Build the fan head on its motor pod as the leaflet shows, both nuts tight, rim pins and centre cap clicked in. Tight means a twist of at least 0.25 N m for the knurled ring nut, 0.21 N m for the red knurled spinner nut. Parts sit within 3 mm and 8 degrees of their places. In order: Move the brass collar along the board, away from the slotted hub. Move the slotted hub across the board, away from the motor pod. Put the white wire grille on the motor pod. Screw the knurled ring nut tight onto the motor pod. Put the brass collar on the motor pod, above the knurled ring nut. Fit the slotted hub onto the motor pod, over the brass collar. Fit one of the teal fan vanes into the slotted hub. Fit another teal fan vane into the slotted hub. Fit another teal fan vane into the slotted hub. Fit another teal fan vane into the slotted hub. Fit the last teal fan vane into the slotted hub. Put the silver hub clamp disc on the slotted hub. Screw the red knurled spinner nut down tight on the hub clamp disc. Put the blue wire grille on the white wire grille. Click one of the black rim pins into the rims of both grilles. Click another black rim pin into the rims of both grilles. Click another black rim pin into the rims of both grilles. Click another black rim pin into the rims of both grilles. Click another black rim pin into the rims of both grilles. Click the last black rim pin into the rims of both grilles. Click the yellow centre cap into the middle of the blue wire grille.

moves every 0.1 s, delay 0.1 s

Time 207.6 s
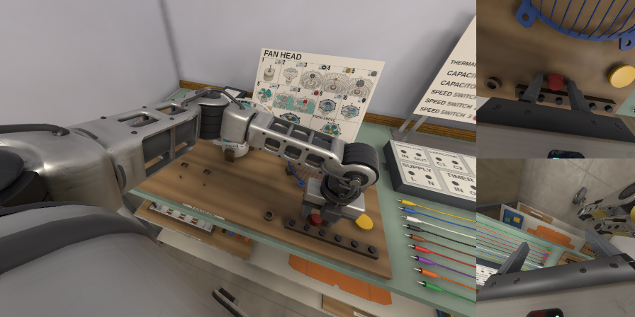C547 R600557217500600500404500471110e597521148 L551613301500600500593500462048e485550328 E532547

L500500500500500500460
L500500500500500500460
hold
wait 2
L500486500
L500471500
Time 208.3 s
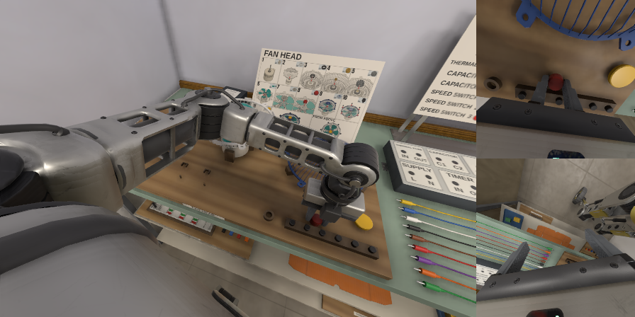C547 R600557217500600500404500471110e597521148 L551612301500600500593500462029e485549329 E532547

L500460500
L499456501
L496455505500498500500
L492457510500495500500
L484461520500491500500
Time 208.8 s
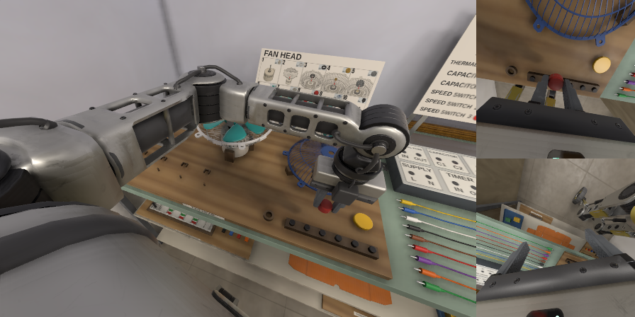C547 R600557217500600500404500471110e597521148 L551592302501600500593499463029e484540331 E532547

L476466531500486500500
L468476541500481501500
L463485547500478501500
L461490550500477500500
L460491551500477500500
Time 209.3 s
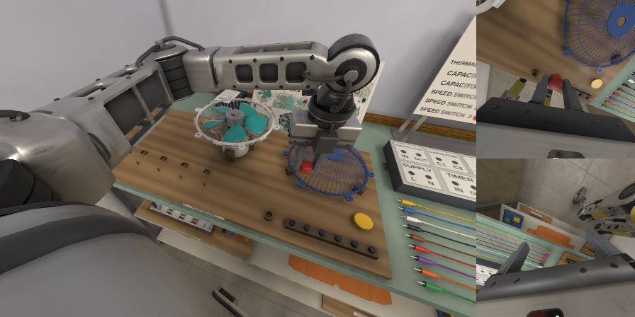C547 R600557217500600500404500471110e597521148 L537577320500600500600500491029e467533337 E532547

L460491551500477500500
L460491551500477500500
L460491551500477501500
L461491551500477501500
L462491550500477500500
